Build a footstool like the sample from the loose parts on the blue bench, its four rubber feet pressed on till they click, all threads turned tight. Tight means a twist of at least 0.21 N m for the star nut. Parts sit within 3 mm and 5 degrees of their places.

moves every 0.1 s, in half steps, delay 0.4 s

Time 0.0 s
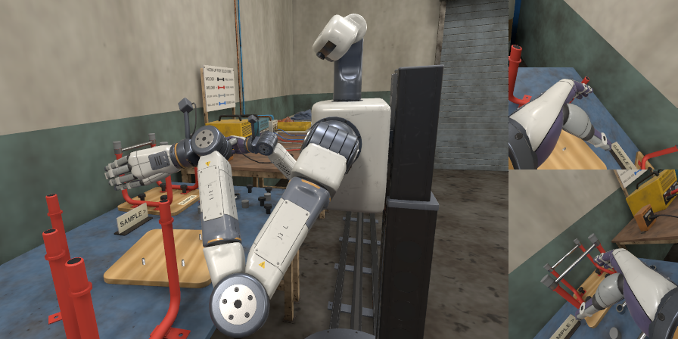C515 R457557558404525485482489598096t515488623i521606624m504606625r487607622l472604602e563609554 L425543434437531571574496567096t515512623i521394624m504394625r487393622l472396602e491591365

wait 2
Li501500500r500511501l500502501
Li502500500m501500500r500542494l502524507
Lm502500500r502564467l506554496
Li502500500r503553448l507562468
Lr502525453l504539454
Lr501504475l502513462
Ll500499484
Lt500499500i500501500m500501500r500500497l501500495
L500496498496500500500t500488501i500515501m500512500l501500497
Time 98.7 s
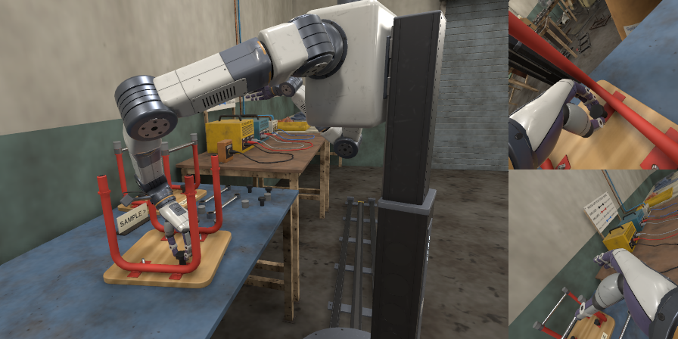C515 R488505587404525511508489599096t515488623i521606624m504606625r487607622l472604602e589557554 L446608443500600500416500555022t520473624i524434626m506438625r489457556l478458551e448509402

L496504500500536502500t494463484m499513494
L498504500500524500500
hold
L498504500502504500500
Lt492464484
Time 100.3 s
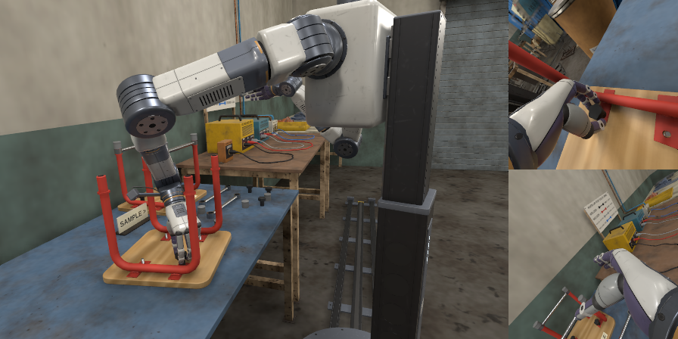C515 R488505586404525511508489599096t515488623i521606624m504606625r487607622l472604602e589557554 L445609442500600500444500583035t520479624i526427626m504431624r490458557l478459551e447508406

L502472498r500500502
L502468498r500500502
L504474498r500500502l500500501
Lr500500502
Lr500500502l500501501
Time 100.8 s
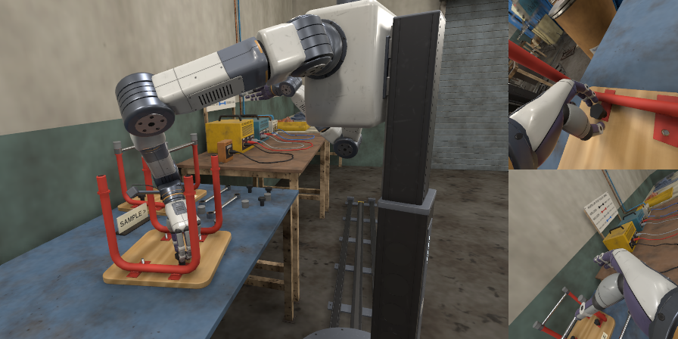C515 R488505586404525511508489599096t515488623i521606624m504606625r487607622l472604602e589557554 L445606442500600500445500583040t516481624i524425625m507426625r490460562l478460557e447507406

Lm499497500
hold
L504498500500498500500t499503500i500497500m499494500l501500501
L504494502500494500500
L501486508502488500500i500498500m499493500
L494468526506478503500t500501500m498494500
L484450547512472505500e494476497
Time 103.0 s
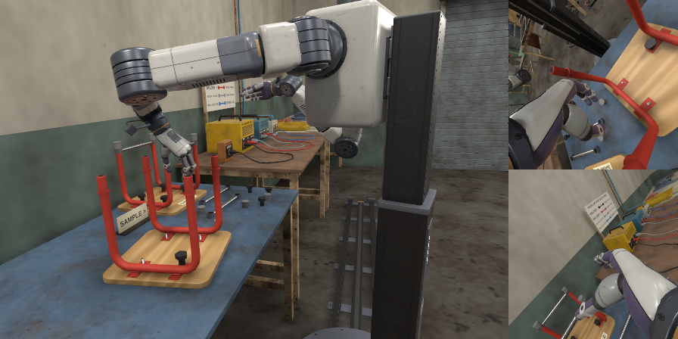C515 R488505586404525511508489599096t515488623i521606624m504606625r487607622l472604602e589557554 L435563497487593535406477526046t515484624i524423625m506422625r490460566l479461560e442493415

L585528580496466482500e509526553
L588528578491466483500e511522557
L588528576489466485500e514522565
L588528574487466485500e517516564
L590528576487464485500e522518572
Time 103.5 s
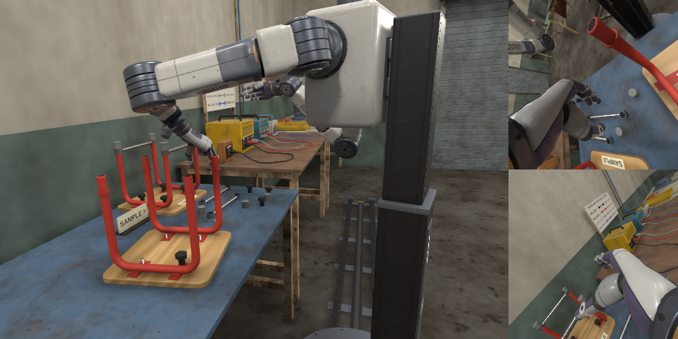C515 R488505586404525511508489599096t515488623i521606624m504606625r487607622l472604602e589557555 L452566520489593535401490496046t515484624i524423625m506422625r490460566l479461560e443499426

L588530576487464487500e526514574
L586532574485466489500e531514577
L586538572485466489500e537514582
L586548570483466490500e545518582
L579558565485466493500e551522579
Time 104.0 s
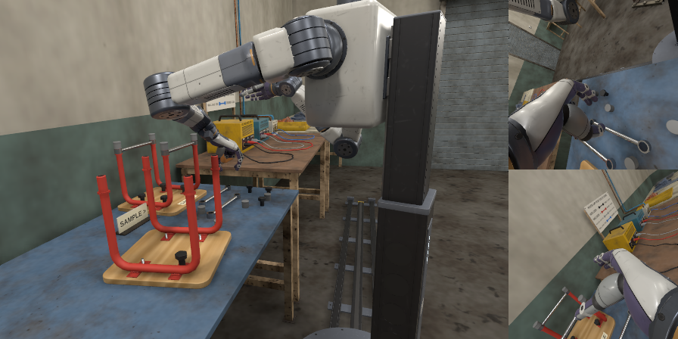C515 R488505586404525511508489599096t515488623i521606624m504606625r487607622l472604602e589557554 L474573539494598521406501466046t515484624i524423625m506422625r490460566l479461560e447504444

L571570560485466493500e560530573
L554578547488472495500
L539584532492478497500e557560535
L521570516496486500500e545562512
L509548507500492500500e530550499
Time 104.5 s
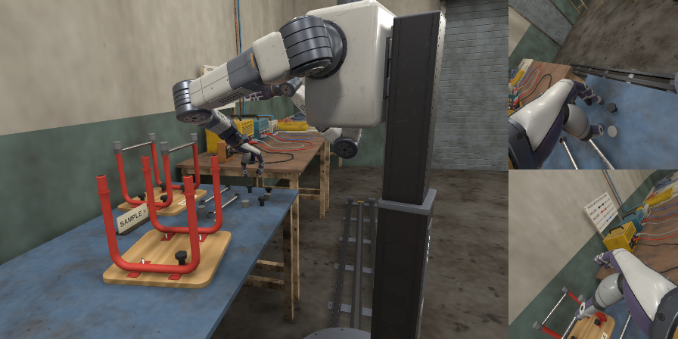C515 R488505586404525511508489599096t515488623i521606624m504606625r487607622l472604602e589557555 L496585556498600505421502439046t515484624i524423625m506422625r490460566l479461560e458508465

L500524502e514526495
Le504512496
L498500500500500502500
hold
hold
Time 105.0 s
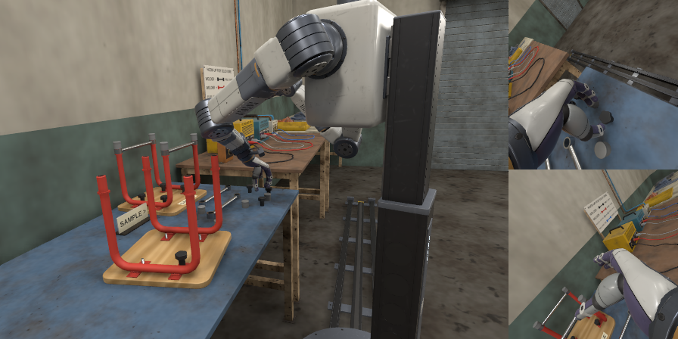C515 R488505586404525511508489599096t515488623i521606624m504606625r487607622l472604602e589557554 L503601562501600500431500428046t515484624i524423625m506422625r490460566l479461560e471522472

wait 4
L498500502
hold
hold
hold
L500510500500502500500
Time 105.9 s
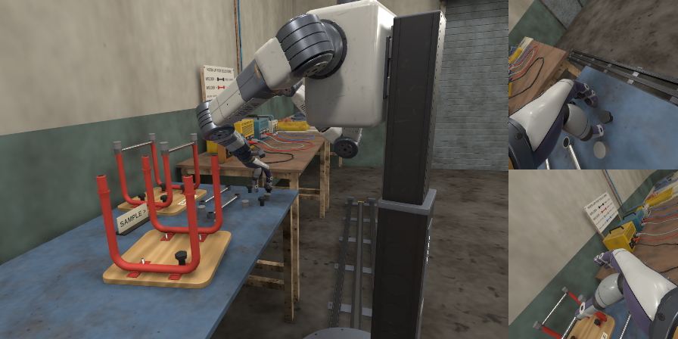C515 R488505586404525511508489599096t515488623i521606624m504606625r487607622l472604602e589557554 L503601562500600500431500428046t515484624i524423625m506422625r490460566l479461560e471522472

L500520500e516522497
L500532500500504500500e526536498
L500540498500504500500e530534501
L500540500500504500500e528526506
L500532500e522516506
L498522500
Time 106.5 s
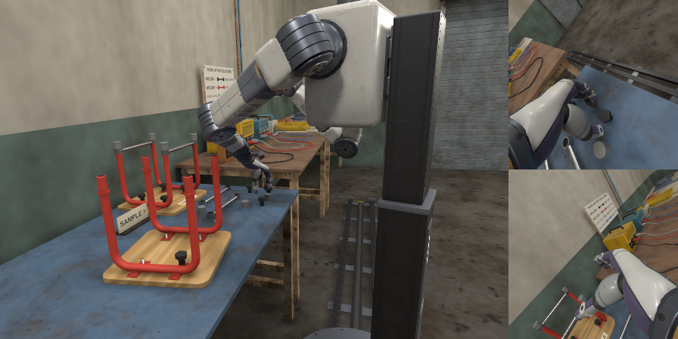C515 R488505586404525511508489599096t515488623i521606624m504606625r487607622l472604602e589557554 L503603562500600500430500429046t515484624i524423625m506422625r490460566l479461560e473524473

L500514500
L500508500
hold
hold
Lt500495500i500505500m500505500
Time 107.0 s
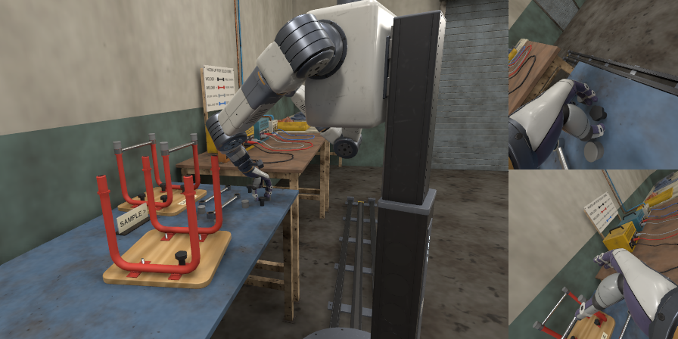C515 R488505586404525511508489599096t515488623i521606624m504606625r487607622l472604602e589557555 L502612562500600500428500430046t515484624i524423625m506422625r490460566l479461560e479530473

hold
Li500505500m500505500
Lt500496500i500505500m500505500
Lt500496500i500505500m500505500
Lt500496500i500505500m500505500
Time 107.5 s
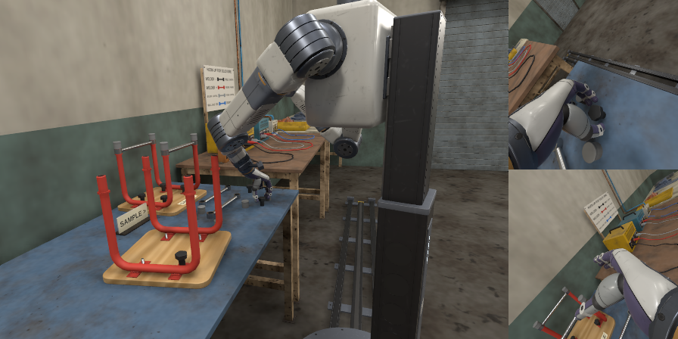C515 R488505586404525511508489599096t515488623i521606624m504606625r487607622l472604602e589557554 L502613562500600500428500430042t515482624i524425625m506425625r490460566l479461560e480530474

Lt500496500i500505500m500505500
Lt500496500i500505500m500505500
Lt500499500i500501500m500501500
Lt500493499i499502499m500502499r500500499l500500499
Lt501488497i499504499m500504498r500500497l500500497
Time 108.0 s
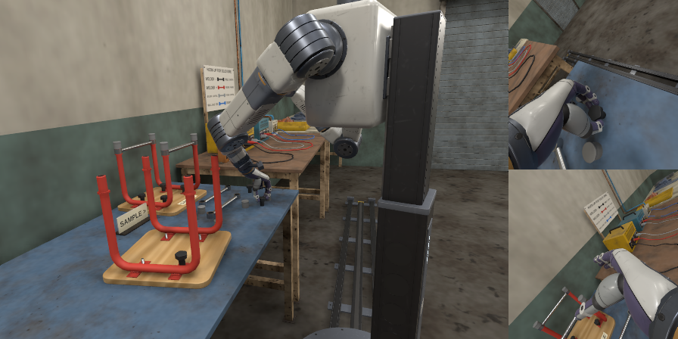C515 R488505586404525511508489599096t515488623i521606624m504606625r487607622l472604602e589557554 L502613562500600500428500430029t515476624i524433625m506432625r490460566l479461560e479530474

Lt501484496i499506498m500506497
L500498500t501486496r500500497
L500490500t501486497i499509498m500508498r500500497l501499498
L500478500t501488497i499507498m500507498l501499498
L500462500t501491498i499506499m500506498r500500497l501499498
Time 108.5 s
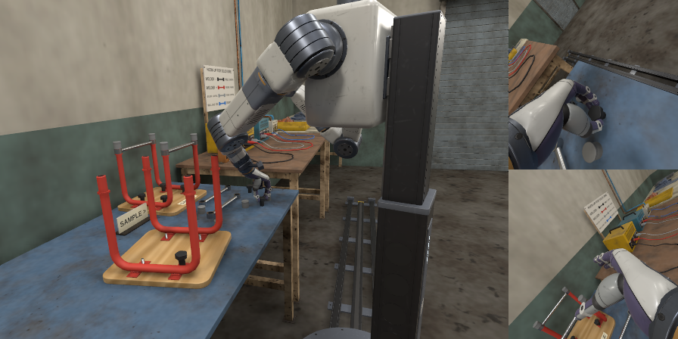C515 R488505586404525511508489599096t515488623i521606624m504606625r487607622l472604602e589557554 L502613562500600500428500430026t515475624i524434625m506433625r490460564l479461558e479530474

L500450500t501490498r500500497l500500498e475488488
L500454500l500500498
L500468500r500499497l500500498
L500484500
Ll500499498
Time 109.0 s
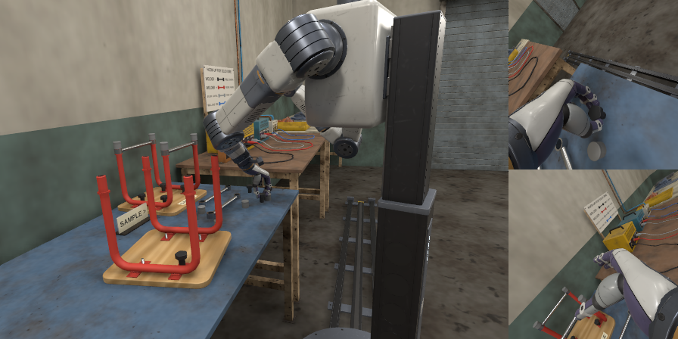C515 R488505586404525511508489599096t515488623i521606624m504606625r487607622l472604602e589557554 L502607562500600500428500430025t515475624i524435625m507434625r490460560l479460555e477528473

hold
Lr500499499
hold
R500496500 L500496500
R500484500e500484500 L500484500m499505499r499498499e500484500
R500466500e500466500 L500466502e500466500
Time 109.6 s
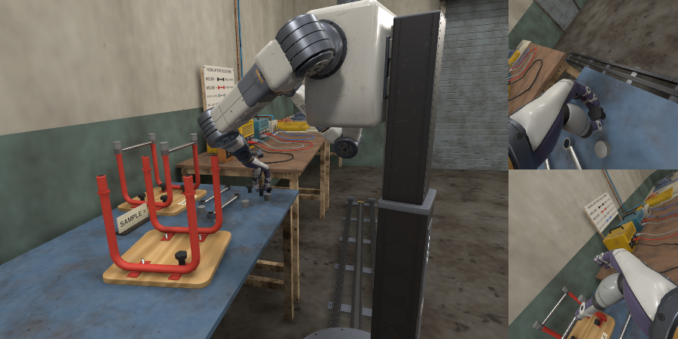C515 R488505586404525511508489599096t515488623i521606624m504606625r487607622l472604602e589557554 L502601562500600500428500430025t515475624i524435625m507434625r490459557l478459551e473526471

R500450500e498454502 L500450500e498454500
R502444498e492452505 L502442500e496450498
R500450500e494454503 L500448500e496454498
R498458500e500458500 L500456500e500456500
R498462500e504458496 L498464500e502458500
R500470500e511460493 L500472500e508462503
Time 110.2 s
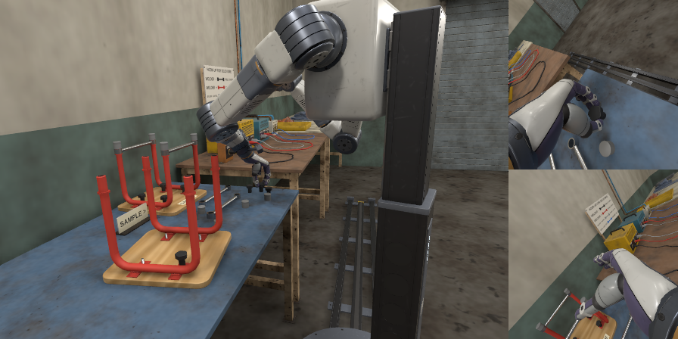C515 R488498586404525511508489599096t515488623i521606624m504606625r487607622l472604602e589551555 L502595562500600500428500430025t515475624i524435626m506434626r490457556l478459551e473521471

hold
hold
hold
hold
hold
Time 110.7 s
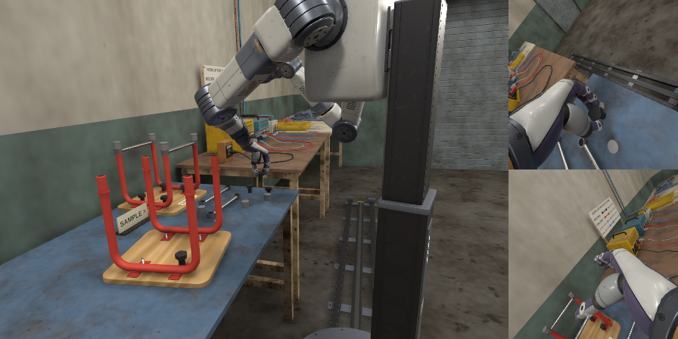C515 R488487586404525511508489599096t515488623i521606624m504606625r487607622l472604602e589539554 L502584562500600500428500430025t515475624i524435626m506434626r490457556l478459551e474509471

hold
B500497495
L500498500 B502491480
B506483462
B508475447
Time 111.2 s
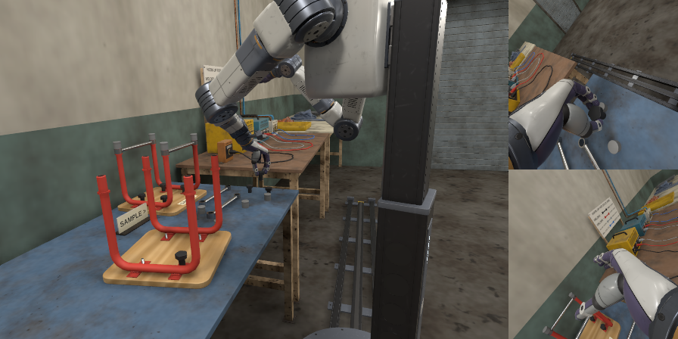C515 R488487586404525511508489599096t515488623i521606624m504606625r487607622l472604602e589539554 L502584562500600500428500430025t515475624i524435626m506434626r490457556l478459551e473509471

B509471441
B511472440
B511477448
B508484462
B504493481
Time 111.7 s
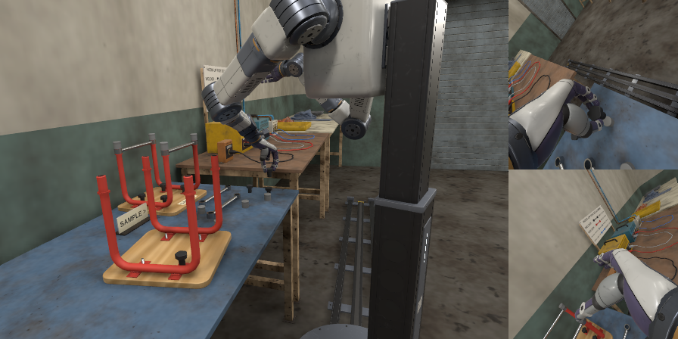C515 R503487600405525520518489598096t515488623i521606624m504606625r487607622l472604602e601539559 L515584574500600500422500438025t515475624i524435626m506434626r490457556l478459551e477509487

hold
hold
hold
hold
hold
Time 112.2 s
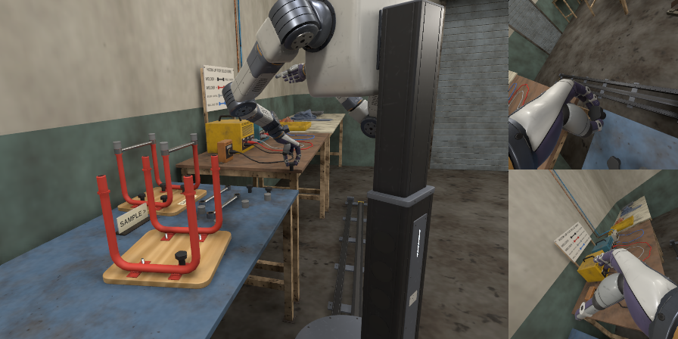C515 R531487622410525535533489594096t515488623i521606624m504606625r487607622l472604602e620539564 L538584595500600499413499452025t515475624i524435626m506434626r490457556l478459551e486509514

hold
hold
hold
hold
hold
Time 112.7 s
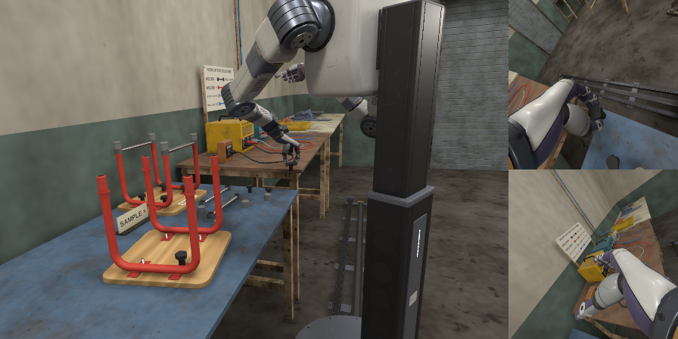C515 R530487621410525535533489594096t515488623i521606624m504606625r487607622l472604602e619539564 L537584594500600500413500451025t515475624i524435626m506434626r490457556l478459551e486509513

L500492500500496500500
L496480498500488500500
L491464493502478500500
L485452487502470502500
L478448476502464502500
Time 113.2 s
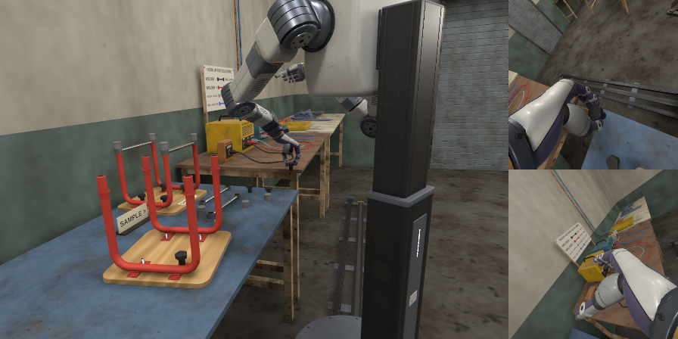C515 R530487621410525535533489594096t515488623i521606624m504606625r487607622l472604602e619539564 L537584594500600500413500451025t515475624i524435626m506434626r490457556l478459551e486509513

L471448469504462500500t501488497m500506497
L465452465504460500500t501486497i499507498m500507497
R498500500 L461454462504458500500t501485496
L459458458504458500500
L456460456506458501500
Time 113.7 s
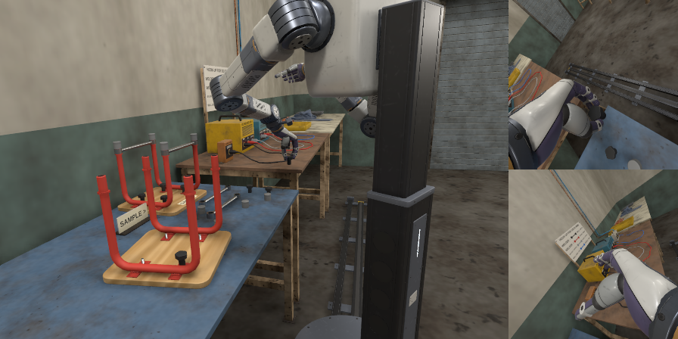C515 R530487621410525535533489594096t515488623i521606624m504606625r487607622l472604602e619539564 L534575591498600501424499435025t515475624i524435626m506434626r490457556l478459551e475503510

L454462454506460501500
L454464454506460501500
L452468452506460501500e471512435
L452472450508460499500e475512436
L450474450508460499500
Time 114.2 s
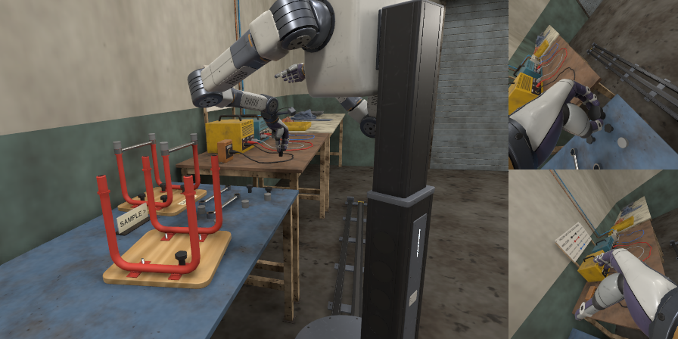C515 R530487621410525535533489594096t515488623i521606624m504606625r487607622l472604602e619539564 L524563581497600505452503412025t515474624i524435625m506434625r490457556l478459551e461500496

L450474450506460499500
L450476448506460499500
L452478448506460499500
L452480448506460499500
L452482450506460497500e493504447
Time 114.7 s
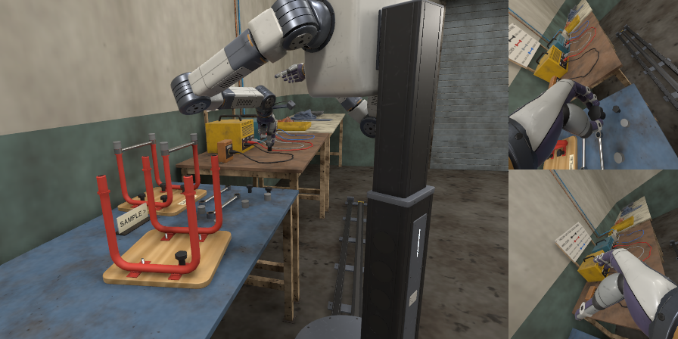C515 R530487621410525535533489594096t515488623i521606624m504606625r487607622l472604602e619540564 L512555569495599511485510402025t515474624i524435625m506434625r490457556l478459551e454503479

L452486450506460497500e493500447
L452488450506460497500e495500447
L452492448506460497500e499502448
L450494448506460497500
L450496448506460495500
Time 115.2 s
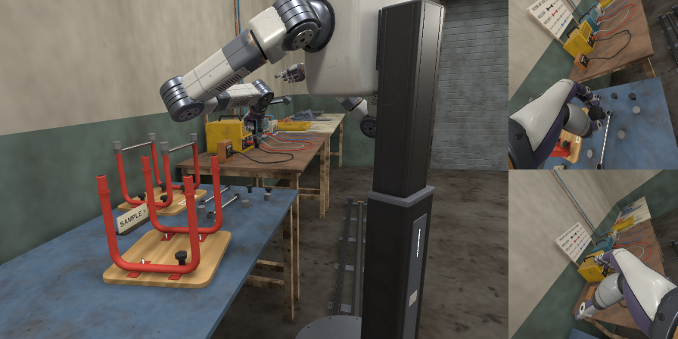C515 R530487621410525535533489594096t515488623i521606624m504606625r487607622l472604602e619540564 L499549556493599515521516404025t515474624i524435625m506434625r490457556l478459551e451506463

L450500448505460494500
L450504448503460494500t501488497i499506498m500506498
L448508447503460494500t501489497e500492454
L446512447503460492500t501490498i499505499m500505499e500488454
L447516445503460492500e502488454
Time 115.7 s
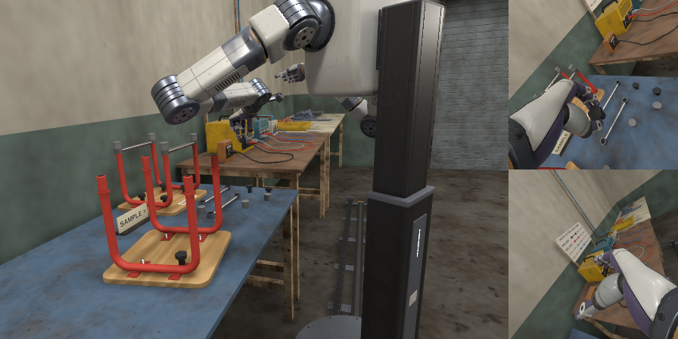C515 R530487621410525535533489594096t515488623i521606624m504606625r487607622l472604602e619539564 L487547543491598518554520418025t515474624i524435625m506434625r490457556l478459551e450506449

L445520445501460492500t501489498e504488454
L443524445501460492500m500505498e504484456
L439530442499460492500
L437532442499458492500
L437536442497460492500
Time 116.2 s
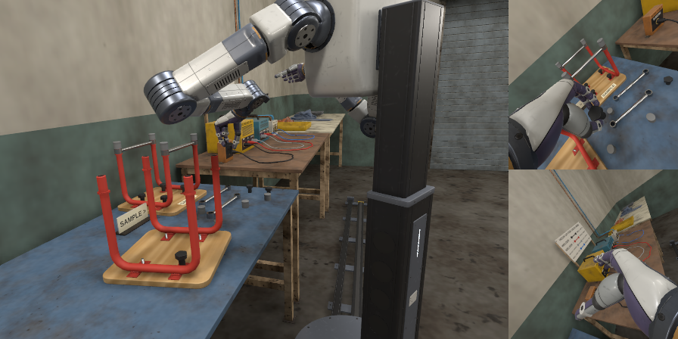C515 R530487621410525535533489594096t515488623i521606624m504606625r487607622l472604602e619540564 L474549529492598518580517442025t515475624i524435625m506434626r490457556l478459551e451504437

L435538444497460492500
L433542444495460492500
L433546442495460492500e502484478
L433550444495460494500e499486484
L431552444495460494500
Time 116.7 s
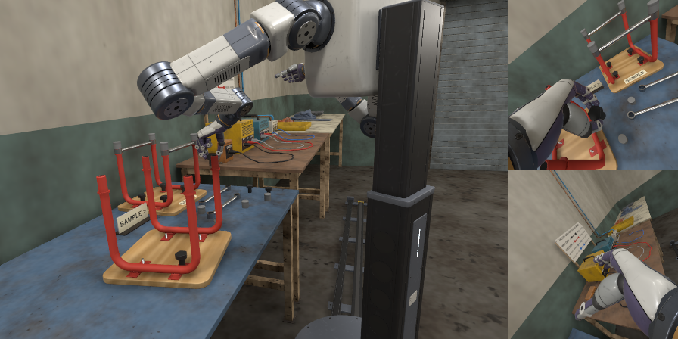C515 R530487621410525535533489594096t515488623i521606624m504606625r487607622l472604602e619539564 L458557515493599515596511474025t515475624i524435626m506434625r490457556l478459551e452500425

L432556446493460493500t501488497i499506498m500506498
L432562446493460493500t501486497i499507498m500507498
L436568448492460495500t501485496m500507497
L440572451492460495500
L447578457492462495500
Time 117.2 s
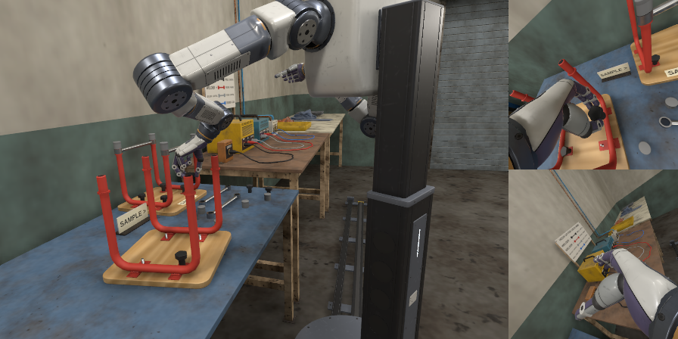C515 R530487621410525535533489594096t515488623i521606624m504606625r487607622l472604602e619539564 L441569500496600509600503509025t515475624i524435626m506434625r490457556l478459551e452497420

L457580466494466497500
L474564480496476500500
L489544491498486500500e504520520
L498522498500494500500
Lt501490498i499505499m500506498
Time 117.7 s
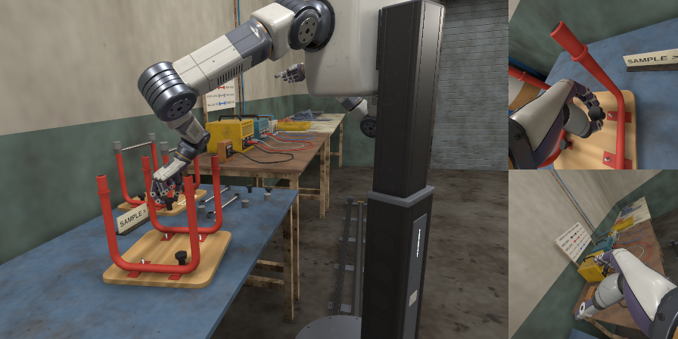C515 R530487621410525535533489594096t515488623i521606624m504606625r487607622l472604602e619539564 L424589486500600501589499545025t515474624i524435625m506434625r490457556l478459551e455505424

hold
hold
hold
L500508500
L500518500
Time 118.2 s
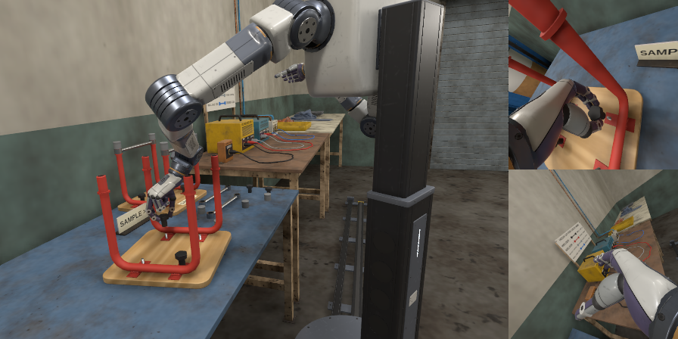C515 R530487621410525535533489594096t515488623i521606624m504606625r487607622l472604602e619539564 L422597484501600500584499554025t515474624i524435625m506434625r490457556l478459551e455507427

L502528500500500502500
L500532500
L500530500
L500522500
L502518500
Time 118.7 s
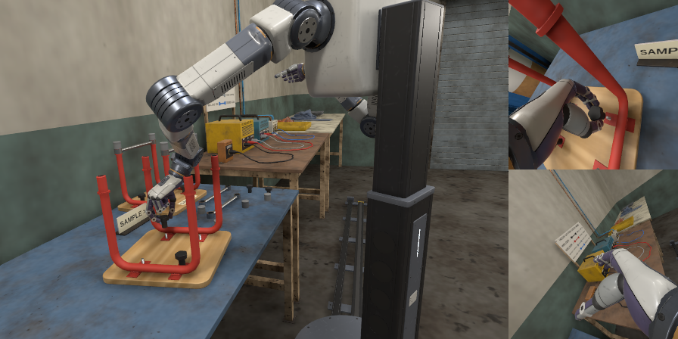C515 R530487621410525535533489594096t515488623i521606624m504606625r487607622l472604602e619539564 L422598484500600500584500554025t515475624i523435626m506434625r490457556l478459551e456508427

L502518500t502489497
L500514500
L498508500
L500504500
L500504500t501487497i500506498
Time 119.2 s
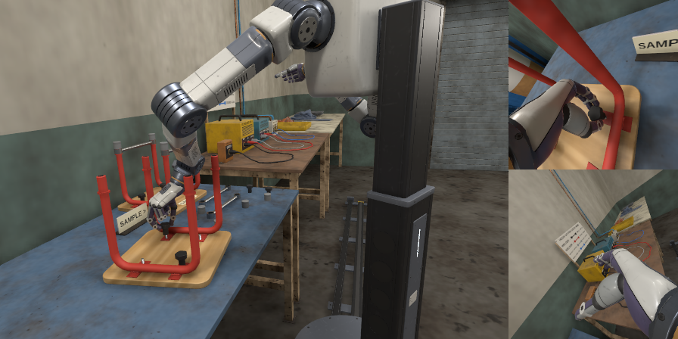C515 R530487621410525535533489594096t515488623i521606624m504606625r487607622l472604602e619539564 L422605484500600500584500554025t515475624i523435626m506434625r490457556l478459551e457512429

Lt501485497m500506498
hold
hold
L500504500500544500500t501483496i499507498m499508498
L498504500500588500500t501482496
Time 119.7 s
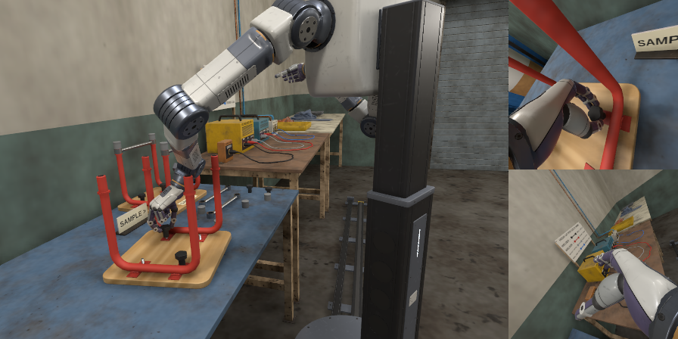C515 R530487621410525535533489594096t515488623i521606624m504606625r487607622l472604602e619539564 L422607484499600500584501554025t515475624i524436625m506435625r490457556l478459551e458513430

L498502498500612500500e485442442
L500504498500612500500
L498504498500614500500
L498504498500614498500
L498504498500614500500
L498504498500606500500
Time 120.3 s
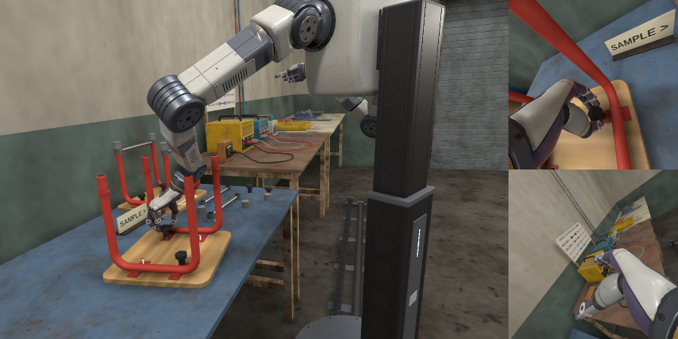C515 R530487621410524535533489594096t515488623i521606624m504606625r487607622l472604602e619539564 L422607485499600500600501509024t515475624i524436625m505435625r490457556l478459551e456506423

L498502498500570500500
L498502498500532500500t499486497i499505499m500505498
L498502498t499495499i500502499m500502499
L498500498500504500500t500501500i500499500m500499500
L498500500t500504500i500497500m500497500
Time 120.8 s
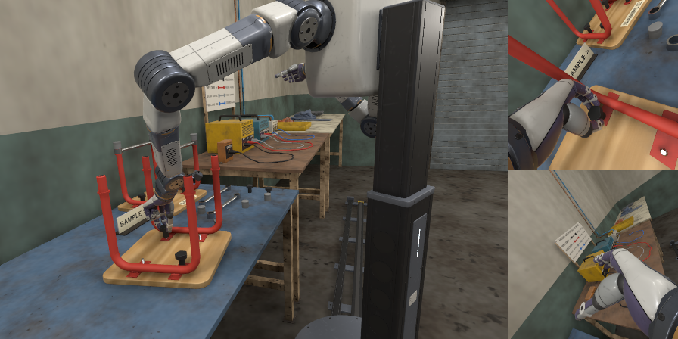C515 R530487621410525535533489594096t515488623i521606624m504606625r487607622l472604602e619539564 L422607485500600500558500419024t517475625i524436625m505435625r490457556l478459551e453495416

L498498500500496500500t500505500i500496500m500496500
L498498502502464500500t498507500i499492500m500492500r500502504l500501502e504506496
L498498502502428500500t498503500i499494500m500492500r500501503l500502505
L500500502500406500500m500492500r500502507l500501504
L498500502500400500500t499499500m501493500r500500504
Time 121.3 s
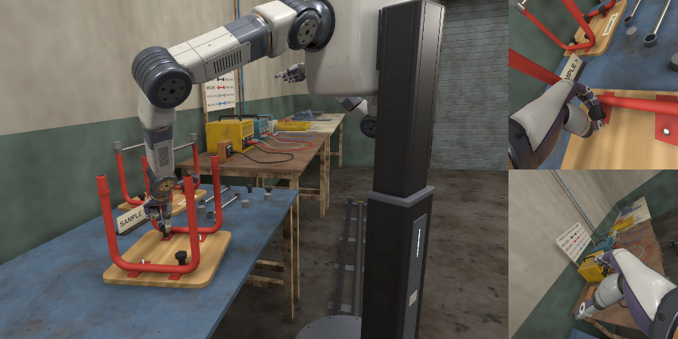C515 R530487621410525535533489594096t515488623i521606624m504606625r487607622l472604602e619539564 L422607484500600500551500414028t517476625i525433625m506433625r490457556l478459551e453494416

L502502500500400500500m501499500l501500502
L500500500498400500500m500502500r500500502e505542537
L502500500498400500500r500500502
L500498502498400500500r500500502l500500502
L502502500498400500500r500500502
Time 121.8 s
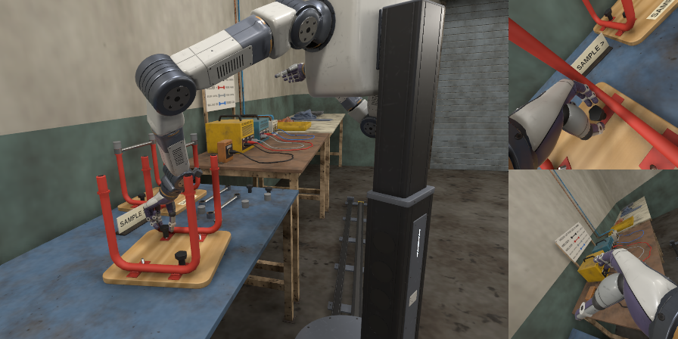C515 R530487621410525535533489594096t515488623i521606624m504606625r487607622l472604602e619539564 L422606484500600501590501457041t515481625i524426625m506424625r490459562l478460555e455499416

L502500502498400500500t500494499i500504500m500505500r500501502l500501502e511546563
L502500502500400500500
L500500502500408500500t500494500i500504500m500505500
L502502500498438500500t500499500i500504500m500505500
L500500502498470500500t500502500i500504500m500505500
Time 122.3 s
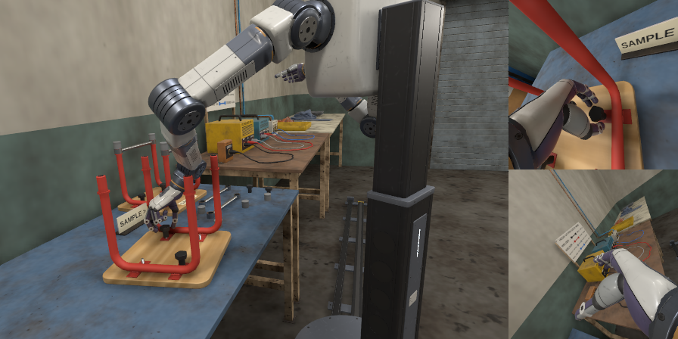C515 R530487621410525535533489594096t515488623i521606624m504606625r487607622l472604602e619539564 L422606484500600500587500550039t515481625i524426625m506426625r490459565l478460558e458513430

L498500500500490500500i500504500m501500500
L500500502500502500500i500505500m500499500
L502500502500536500500i500505500
L500500502500574500500t500497500i500501500m500502500e486470455
L500500500500594498500t501491498i499504498m500505498r500500498l501499499
